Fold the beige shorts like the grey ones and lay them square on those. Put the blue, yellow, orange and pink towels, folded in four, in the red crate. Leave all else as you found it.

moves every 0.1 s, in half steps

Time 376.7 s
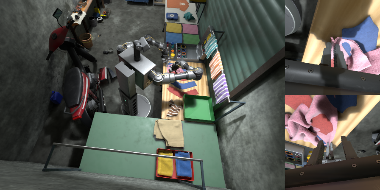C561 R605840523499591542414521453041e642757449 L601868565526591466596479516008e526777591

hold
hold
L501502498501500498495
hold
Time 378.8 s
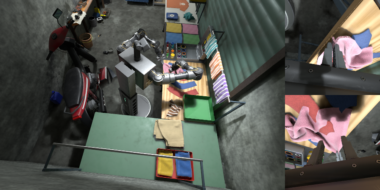C561 R605840523499591542414521453041e642757449 L585861571540587472590468529004e505773610

hold
L498500499
hold
hold
R494508498499504502500
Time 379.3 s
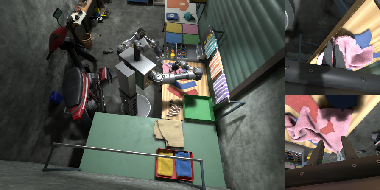C561 R605840523499591542414521453041e642757449 L584861572541587472590468530004e504773610

R487520498499508504500
R480534497498510506500
R472544497497514508500
R471548496497516508500
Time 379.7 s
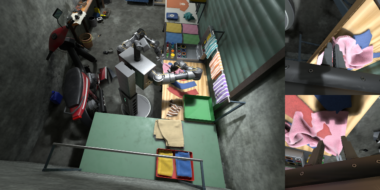C561 R602845523499591541411518458041e642762452 L584861572541587472590468530004e504773610

R471550496497516508500
R471550496497516508500
R471548496497514508500
R477536498498512506500e495526521
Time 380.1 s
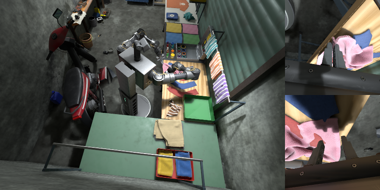C561 R596856522498592539405511470041e641770458 L584861572541587472590468530004e504773610

R484526498499510504500e495512516
R491514499e496508509
hold
R498500499
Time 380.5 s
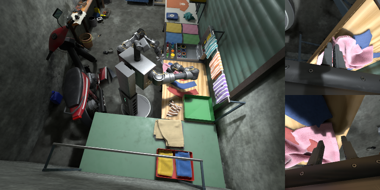C561 R593860522498592539404509474041e640772460 L584861572541587472590468530004e504773610

hold
hold
R502512501
R503524500
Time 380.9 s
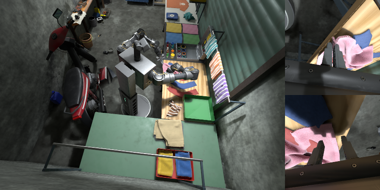C561 R593862522498592539404509474041e640773460 L584861572541587472590468530004e504773610

R503532500
R503532500
R501528498
R500520497
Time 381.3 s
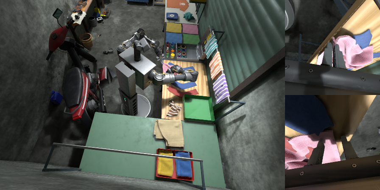C561 R594868522498592539404509474041e640778458 L584861572541587472590468530004e504773610

R500512500
hold
hold
hold
R502504501500500497493
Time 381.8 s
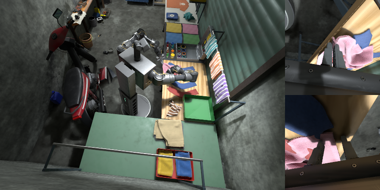C561 R594868522498592539404509474042e640779458 L584861571541587472590468530004e504773610

R504504501500500497489
R506504502501500496500
R509504504502500494484
R509504504502500494500
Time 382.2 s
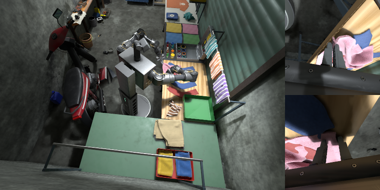C561 R594868522499592539404510473027e640779458 L584861571541587472590468530004e504773610

R509504504503500492493
R510504503501500491500
R510504503503502490495
R512504504502502487500
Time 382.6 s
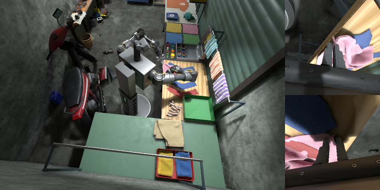C561 R595868522503592540405514473017e640780459 L584861571541587472590468530004e504773610

R509504504503500485491
R509504504503500490500
hold
hold
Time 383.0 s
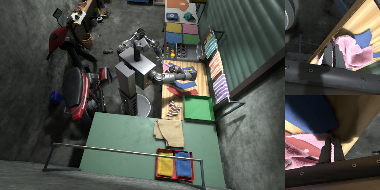C561 R596868522509591541406521474008e639780462 L584861571541587472590468530004e504773610

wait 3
R503502502
hold
hold
R502502501501500498495
hold
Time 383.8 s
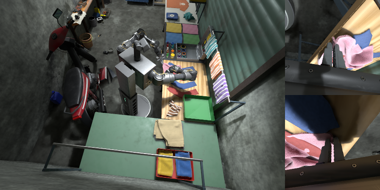C561 R596868522510590542406522474004e639780462 L584861571541587472590468530004e504773610

hold
hold
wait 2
R502496501 L502498501
R503490502500500497500 L503498502501500498500
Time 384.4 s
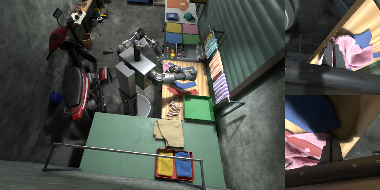C561 R597868522510590542406522474003e639780462 L584861572541587472590468530004e504773610

R506480502502498494500 L505492504
R506470502503498492500 L503488502501502498500
R508464503503498492500 L502482504
R508462503503498492500e497464515 L502480504501502498500
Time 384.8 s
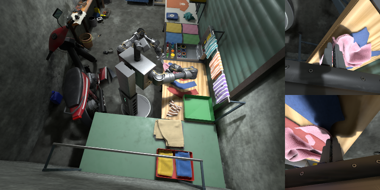C561 R598862523514589544408528474003e639775464 L585858572541587472590467529004e503771610

R509462504503498492500e497460515 L504476505501502498500
R509460504504500491500 L504474505
R509458504503498492500 L502472504498502499500
R509454501503498492500 L502468504
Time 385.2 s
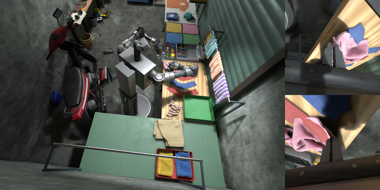C561 R600853524518587546410533473003e639767467 L586853573541586471590466527004e503768611

R510452503502496494500 L500464503500500497500
R509450504504496495500 L500458503501496496500
R510446503502494497500 L501450506501496496500e487462508
R510442503502494497500 L502442504501496496500e485458507
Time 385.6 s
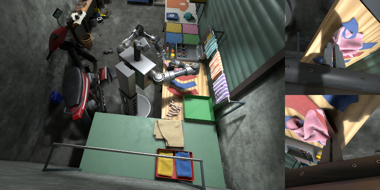C561 R602842524519585548412537471003e639758465 L586843574544585472589464529004e501763612

R512438504502494497500 L500438503498496496500
R512438504502496497500 L499436502498496496500
R510432507502496497500 L501428506501496496500
R506436505502494497500e498448476 L500430503501496496500
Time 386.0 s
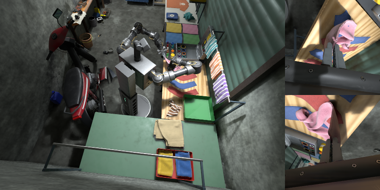C561 R604829526519584551413539469003e639748461 L586830575548584473587461531004e497755613

R506434505504494498500e496448472 L500430503501496496500
R505434506504494498500e493448473 L500430503499496494500
R504434508504492495500 L499432504499494494500
R503432510505492494500 L496432505500494493500
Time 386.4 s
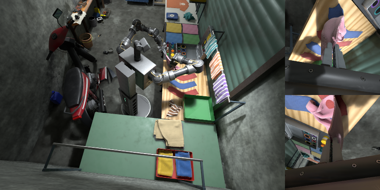C561 R606815527519582554416542465003e637737455 L586815576552582475584458535004e494747614

R502428511506492492500 L494430505503492492500
R500426510506492492500 L492426507503492492500
R502424511505490494500 L489424505503492492500e471454499
R502424511505490494500 L488422506501492491500e467454498
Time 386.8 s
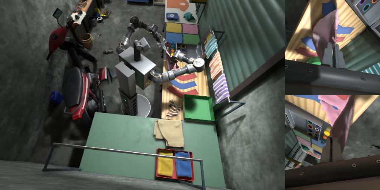C561 R606800529519579558421547462003e635728450 L584800577557579480579452538004e488738614

R503424512505490494500 L485424507501492491500e465456497
R502424514506492492500 L484424505503494492500
R501422516506492492500 L482422507503494492500
R501424513505492494500e483464475 L484424505503492492500
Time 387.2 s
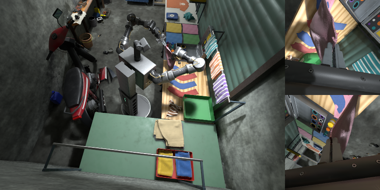C561 R606786532520576562425553459003e632721444 L582786578562577483575448541004e481730613

R501426513505490494500e483468475 L484426508501492491500
R501428513506490492500e485472477 L484426505504492491500
R499426514507490490500 L481428506504492491500
R498426516507490490500 L480426507505490489500
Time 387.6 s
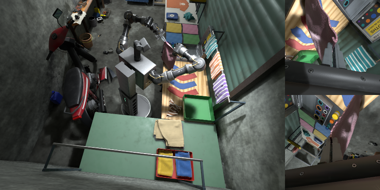C561 R606771534519572566431558456003e629715440 L578771579568573489569442544004e474722611

R495428516507490490500 L480428507507490490500
R494428518509490491500 L479428509507490490500
R493428517509490491500 L477428508507490490500e463460483
R490428517509488491500 L475428507507490490500
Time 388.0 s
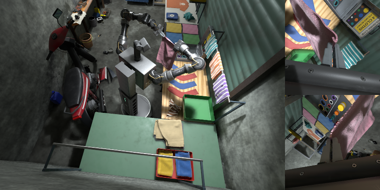C561 R605754538518567572439565455003e626711438 L573754581574568498561435545004e467715609

R487428518507488490500 L474428506507490490500
R487430518507490490500e481474496 L473430507507490490500
R486430519507490490500e480474497 L471430509507490490500
R485430521509490491500e481476499 L470430508507490490500
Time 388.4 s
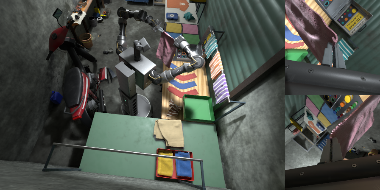C561 R603741542517563576446570454003e622706437 L568741582577563506554429546004e460709605

R488442516508492493500 L474442506506492492500
R492458511505494494500 L482460504505494494500
R495480506 L492480504
R500494503501498498500
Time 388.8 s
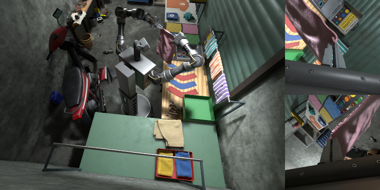C561 R600732544516560579451574454003e620703438 L564732583580559511549426546004e455705602

hold
hold
hold
L498498499
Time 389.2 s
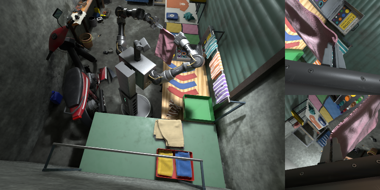C561 R601732544515559579452574454003e620703438 L564732583580559511549426546004e455705602

hold
L498498499
R500500500
hold
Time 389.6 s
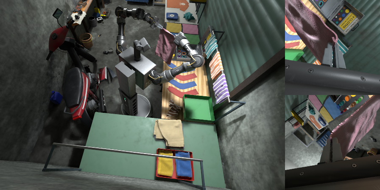C561 R601732544515559579452574454003e620703438 L564732583580559511549426546004e455705602

hold
hold
hold
hold
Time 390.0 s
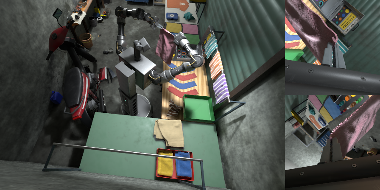C561 R601732544515559579452574454003e620703438 L564732583580559511549426546004e455705602

hold
hold
hold
hold
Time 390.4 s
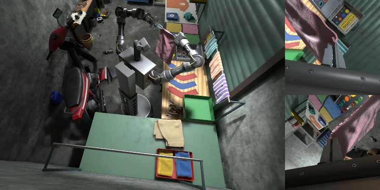C561 R601732544515559579452574454003e620703438 L564732583580559511549426546004e455705602

hold
hold
hold
hold
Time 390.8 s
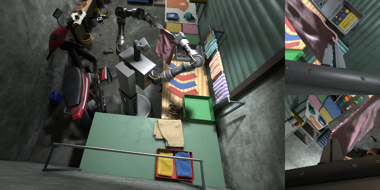C561 R601732544515559579452574454003e620703438 L564732583580559511549426546004e455705602

hold
hold
hold
B500500499
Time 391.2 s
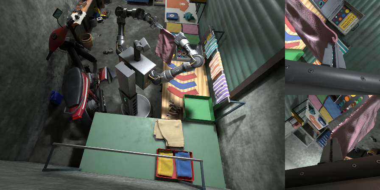C561 R601732544515559579452574454003e620703438 L564732583580559511549426546004e455705602

B500500496
B500500490
B500500484
B500500478
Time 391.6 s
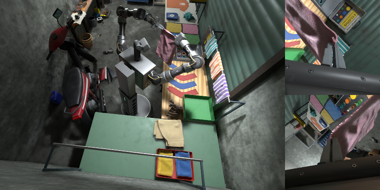C561 R603732541518559578450574455003e619703434 L567732581580559508550426544004e458705603

R502500497 B500500473
B500500467
L501500498 B500500463
B500500458
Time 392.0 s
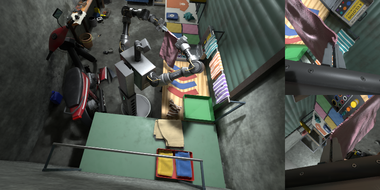C561 R609732531525559577446574460003e615703422 L577732574581559501554426540004e471705605

B500500453
B500500449
R500498497500502500500 B500500444
R500498497 B500500439
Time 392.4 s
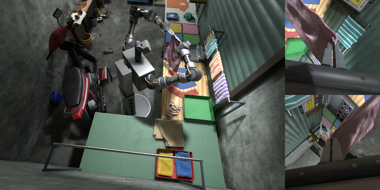C561 R617732509538559571440574470003e606703404 L594732557580559487560426530004e492705607

L500498497 B500500436
R500500497 L500498497500502500500 B500500433
B500500428
B500500426
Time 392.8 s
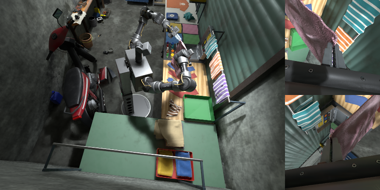C561 R622732481552559561435574483003e590703382 L609732533575559471565426517004e519705604

B500500423
B500500420
B500500418
B500500418
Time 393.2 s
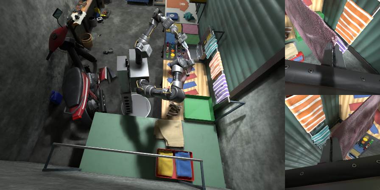C561 R621732449565559547433574499003e566703360 L621732503566559453567426501004e550705593

B500500416
R498498499 L500500500 B500500413
B500500413
B500500414
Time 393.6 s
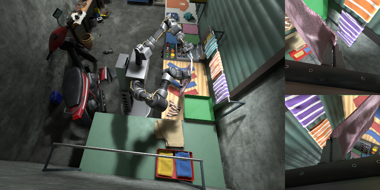C561 R611732416575559529435574516003e536703344 L625732468552559438565426483004e579705573

B500500413
R499500502 B500500412
B500500414
B500500416
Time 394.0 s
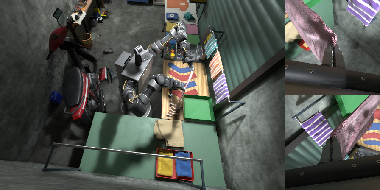C561 R593732387580559509441574532003e502703337 L619732433534559427559426467004e602705547

B500500416
B500500418
B500500421
B500500423
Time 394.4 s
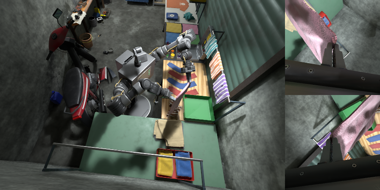C561 R570732364580559489451574546003e468703338 L606732403515559421549426454004e618705517

B500500427
B500500430
L500498503 B500500433
B500500436
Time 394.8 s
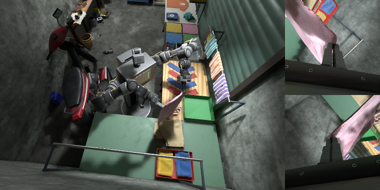C561 R549732351576559474460574554003e441703345 L592732383500559419539426446004e625705489

B500500440
B500500445
L500500503 B500500449
R502498501 B500500454
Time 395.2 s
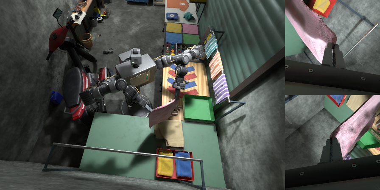C561 R525732342570559461471574560003e420703356 L573732365485559421529426439004e626705465

B500500459
R503500502 B500500464
L502500501 B500500468
B500500474
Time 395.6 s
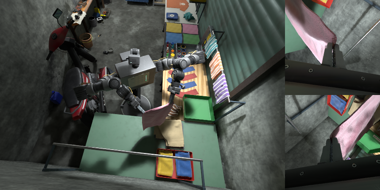C561 R512732339566559453478574563003e408703364 L562732357477559423522426437004e624705450

L502500501 B500500479
B500500485
L503500502 B500500491
B500500496
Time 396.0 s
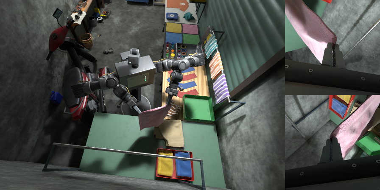C561 R506732339564559451480574564003e403703368 L558732354474559424519426436004e623705444

B503500492
B509500479
L497500498 B516499463
L494502491 B523499449
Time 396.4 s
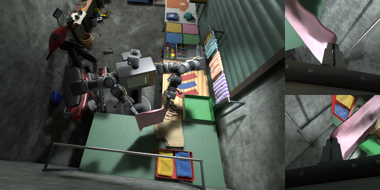C561 R498732334559559446485574565003e398703370 L550732346468559426515426435004e623706432

B528498439
R495502494 B530498432
L497500498 B530498431
B530498432
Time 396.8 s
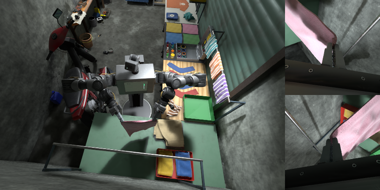C561 R472733321547559435499574567003e383703378 L526732322454559434501426433004e615705395

B528498437
B523499449
B517499462
L506498505 B511499475
